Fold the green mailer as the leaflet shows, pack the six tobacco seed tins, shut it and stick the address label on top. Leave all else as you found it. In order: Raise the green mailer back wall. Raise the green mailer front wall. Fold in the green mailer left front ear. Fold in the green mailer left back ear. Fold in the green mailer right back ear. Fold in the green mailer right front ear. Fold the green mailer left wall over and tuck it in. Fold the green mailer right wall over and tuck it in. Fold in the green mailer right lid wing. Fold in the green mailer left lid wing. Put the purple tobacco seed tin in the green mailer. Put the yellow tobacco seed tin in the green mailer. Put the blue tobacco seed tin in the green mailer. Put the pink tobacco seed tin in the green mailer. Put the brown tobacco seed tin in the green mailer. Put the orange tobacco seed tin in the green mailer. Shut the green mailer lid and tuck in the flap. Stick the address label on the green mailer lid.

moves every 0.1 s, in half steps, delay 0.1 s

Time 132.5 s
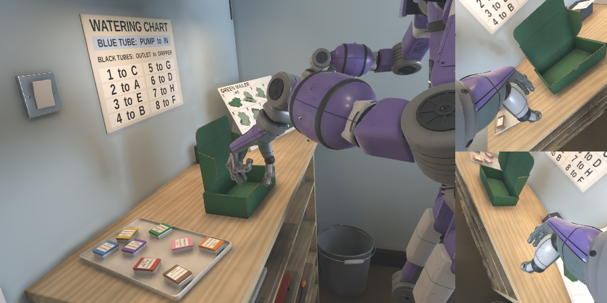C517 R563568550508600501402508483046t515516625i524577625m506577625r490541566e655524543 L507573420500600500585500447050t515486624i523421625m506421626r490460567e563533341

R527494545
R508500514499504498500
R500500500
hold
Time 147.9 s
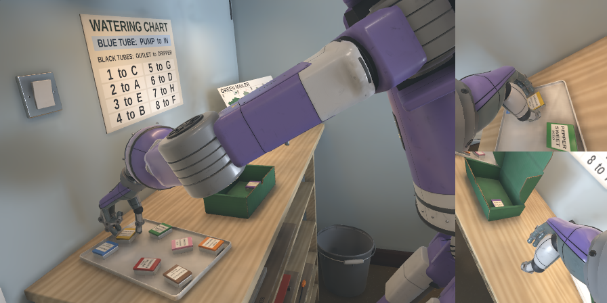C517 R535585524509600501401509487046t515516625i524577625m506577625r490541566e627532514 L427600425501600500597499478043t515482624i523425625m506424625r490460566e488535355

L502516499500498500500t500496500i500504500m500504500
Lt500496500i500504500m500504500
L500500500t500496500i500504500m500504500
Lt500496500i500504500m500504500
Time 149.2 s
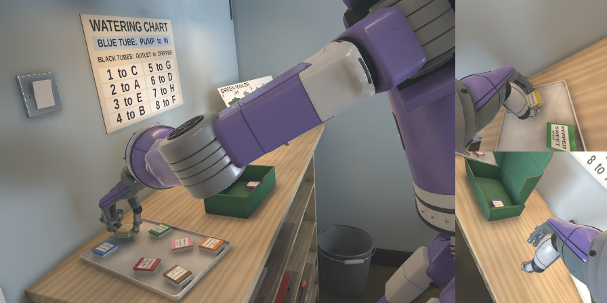C517 R535585524509600501401509487046t515516625i524577625m506577625r490541566e627532514 L427593425500600500598500479031t515476624i524431625m506430625r490460561e487533354

hold
hold
Lm500506498r500499498
L504494500e496490495
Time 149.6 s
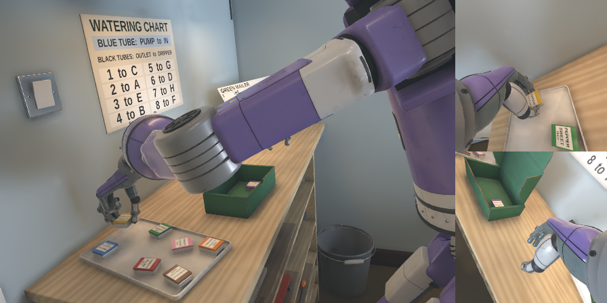C517 R535585524509600501401509487046t515516625i524577625m506577625r490541566e627532514 L427591425501600500598499479031t515476624i524431625m506430625r490459558e487532353

L528466506500504500500
L556442509500508500500t501487497r500499499
L587446505500510500500
L606472500500508500500
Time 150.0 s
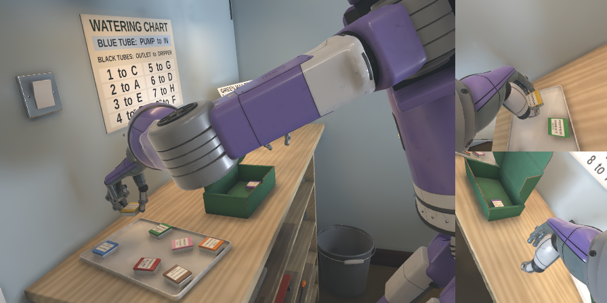C517 R535585524509600501401509487046t515516625i524577625m506577625r490541566e627533514 L438582426500600500597500474031t515476624i524431625m506430625r490457556e486529348

L616488498499508498500e509504464
L620494496499510498500e508504471
L618496497499510498500e509508479
L620500498499510498500e509516490
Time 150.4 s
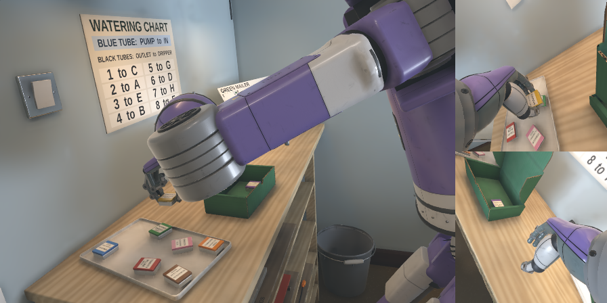C517 R535585524509600501401509487046t515516625i524577625m506577625r490541566e627533514 L463580426500600500595500468031t515476624i524431625m506430625r490457556e488531341

L620500502499508498500e506518504
L618502508499508498500e506522519
L618500518499510498500e504528537
L615500528499510498500e504532557
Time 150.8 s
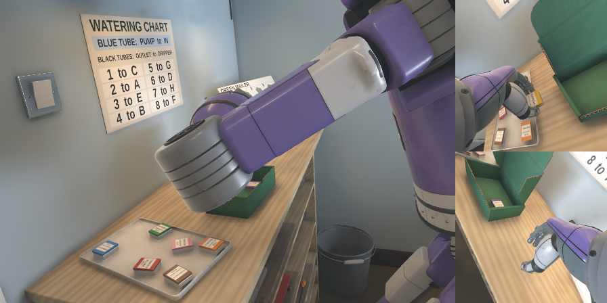C517 R535585524509600501401509487046t515516625i524577625m506577625r490541566e627532514 L491580428500600500592500461031t515476624i524431625m506430625r490457556e489535344

L607502545499510498500e505534580
L591500564499508498500e509532600
L571500588e514526618
L547500604e520514622
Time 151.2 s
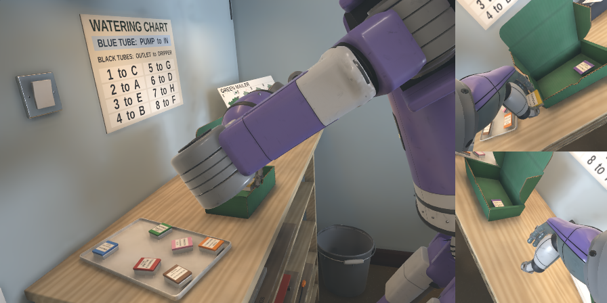C517 R535585524509600501401509487046t515516625i524577625m506577625r490541566e627533514 L508580443501600500590499457031t515476624i524431625m506430625r490457556e491542364

L520498611500502500500e520502611
L496502612e520494596
L471522596e518494566
L457548578
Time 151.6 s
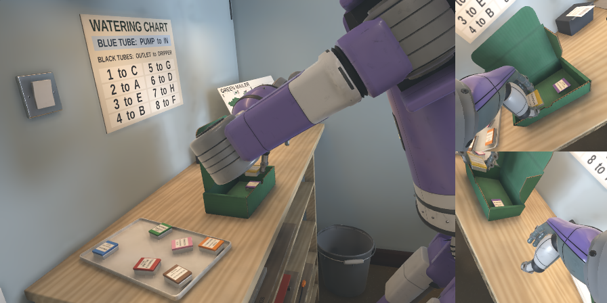C517 R535585524509600501401509487046t515516625i524577625m506577625r490541566e627532514 L507582463501600499590499456031t515476624i524431625m506430625r490457556e495541385

L464582545
L481600517
L493582503e517528493
L497552499
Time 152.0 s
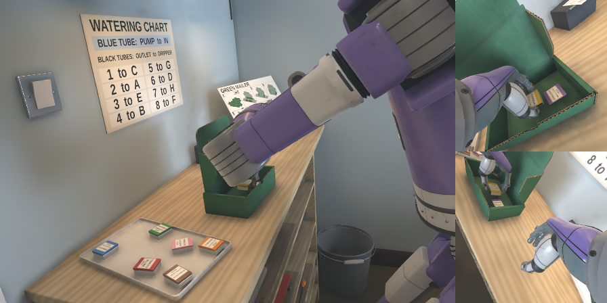C517 R535585524509600501401509487046t515516625i524577625m506577625r490541566e627532514 L503599469501600499590499456031t515476624i524431625m506430625r490457556e500547386

L497522499
hold
L499502498
hold
